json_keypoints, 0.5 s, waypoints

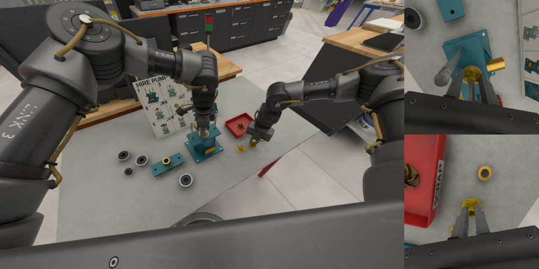R 485 -316 24, 0 0 -100, -59 -81 0, 14. L 501 -53 139, 0 0 -100, 99 -10 0, 31. Base. Head -6 53. Camera 125 -8 606, 60 -7 -79, -11 -99 0
{"right": {"points": [485.4, -316.3, 144.0, 495.2, -302.4, 24.0, 475.1, -329.7, 24.0]}, "left": {"points": [501.6, -54.0, 259.0, 526.8, -56.1, 139.0, 476.2, -50.7, 139.1]}, "base": [0.0, 0.0, 0.000], "head": [-0.111, 0.918]}

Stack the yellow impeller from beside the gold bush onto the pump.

{"right": {"points": [510.5, -306.9, 233.8, 518.5, -296.0, 113.8, 502.6, -317.6, 113.8]}, "left": {"points": [501.1, -46.8, 358.0, 526.4, -48.7, 238.0, 475.8, -43.4, 238.0]}}
